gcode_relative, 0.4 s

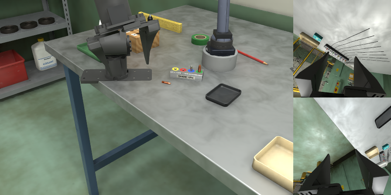R 248 -249 125, 25 25 -93, -27 94 18, 75. L 330 340 106, 48 -37 -79, 34 91 -22, 75. Camera 762 -200 378, -84 -2 -54, -1 100 -2

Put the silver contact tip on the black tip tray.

T1 G91 G1 X-51.0 Y43.3 Z-3.8 A-4.8 B-1.5 C15.3 S66.0
